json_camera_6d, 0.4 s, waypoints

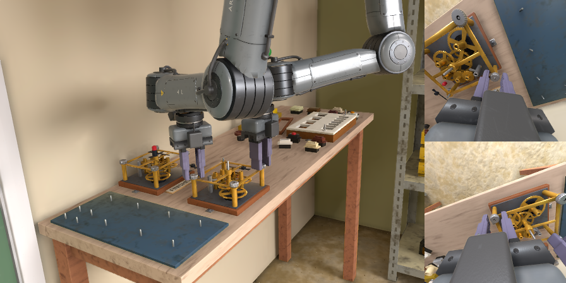R 126 54 1087, 6 95 30, -68 25 -69, 28. L -47 77 1046, 6 95 29, -94 15 -30, 28. Base. Camera 455, -6 -95 -30
{"right": {"position": [0.126, 0.054, 1.087], "rotation": [0.732, 0.164, -0.662, -0.679, 0.254, -0.688], "gripper": 0.028}, "left": {"position": [-0.047, 0.077, 1.046], "rotation": [0.326, 0.262, -0.908, -0.944, 0.146, -0.297], "gripper": 0.028}, "base": [0.000, 0.000, 0.000]}

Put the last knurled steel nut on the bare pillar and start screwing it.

{"right": {"position": [0.114, 0.029, 1.097], "rotation": [0.951, 0.037, -0.307, -0.304, 0.301, -0.904], "gripper": 0.028}, "left": {"position": [-0.041, 0.059, 1.036], "rotation": [0.750, 0.155, -0.643, -0.659, 0.257, -0.707], "gripper": 0.032}, "base": [0.000, 0.000, 0.000]}
